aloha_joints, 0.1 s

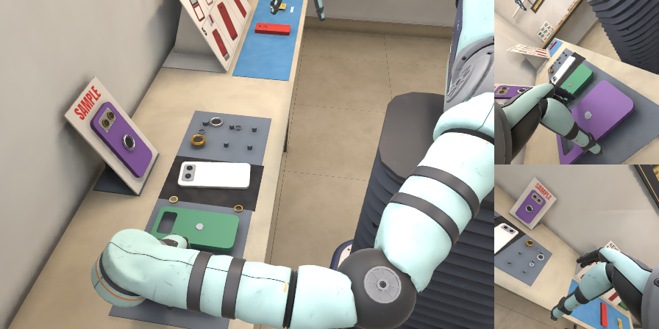R joints 122 52 -82 127 -132 102 -109, 407 -34 271, 0 0 -100, 100 0 0, 81, tips 13 -10 103, 18 89 104, 3 89 105. L joints 26 67 -7 69 139 -109 -52, 448 477 35, 0 -1 -100, -20 98 -1, 61, tips 13 11 103, 13 -89 104, 5 -37 63. Torso joints 230. Camera 209 797 660, 25 -67 -70, -94 -35 0
[0.452, 1.163, -0.125, 1.205, 2.419, -1.904, -0.908, 0.75, 0.013, 0.011, 0.103, 0.013, -0.089, 0.104, 0.005, -0.037, 0.063, 2.130, 0.910, -1.432, 2.218, -2.299, 1.782, -1.896, 1.00, 0.013, -0.010, 0.103, 0.018, 0.089, 0.104, 0.003, 0.089, 0.105, 0.230]

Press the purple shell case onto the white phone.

[0.450, 1.138, -0.127, 1.181, 2.391, -1.893, -0.937, 0.75, 0.013, 0.010, 0.103, 0.014, -0.089, 0.104, 0.005, -0.037, 0.063, 2.130, 0.911, -1.432, 2.219, -2.299, 1.782, -1.896, 1.00, 0.013, -0.010, 0.103, 0.018, 0.089, 0.104, 0.003, 0.089, 0.105, 0.230]
